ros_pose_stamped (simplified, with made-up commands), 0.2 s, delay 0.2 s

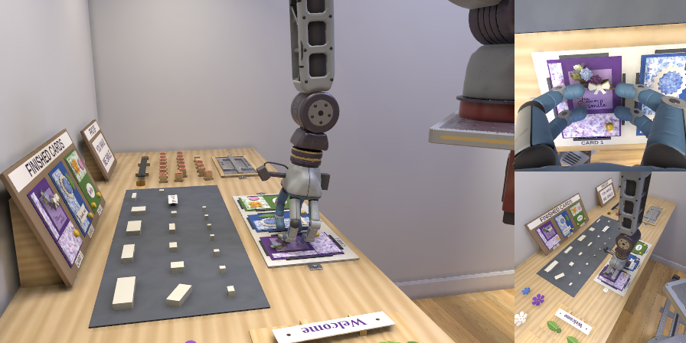R 505 281 11, 11 10 -99, 66 -75 0, 39, tips 18 -27 131, 18 27 131, -18 28 131, -18 -28 130. Base. Camera 142 1018 351, 50 -83 -24, -86 -52 0
pose: {position: {x: 0.5051, y: 0.2805, z: 0.0109}, orientation: {x: -0.934, y: -0.351, z: -0.069, w: 0.027}}
gripper: {position: 0.0386}
thumb: {thumb_x: 0.0184, thumb_y: -0.0273, thumb_z: 0.1306}
index: {index_x: 0.0184, index_y: 0.0273, index_z: 0.1306}
middle: {middle_x: -0.0184, middle_y: 0.0276, middle_z: 0.1306}
ring: {ring_x: -0.0184, ring_y: -0.0277, ring_z: 0.1303}
base: {forward: 0.0000, left: 0.0000, turn_left: 0.000}

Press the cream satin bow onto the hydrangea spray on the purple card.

pose: {position: {x: 0.5046, y: 0.2811, z: 0.0019}, orientation: {x: -0.933, y: -0.351, z: -0.075, w: 0.028}}
gripper: {position: 0.0384}
thumb: {thumb_x: 0.0184, thumb_y: -0.0274, thumb_z: 0.1305}
index: {index_x: 0.0184, index_y: 0.0271, index_z: 0.1307}
middle: {middle_x: -0.0184, middle_y: 0.0270, middle_z: 0.1305}
ring: {ring_x: -0.0184, ring_y: -0.0270, ring_z: 0.1303}
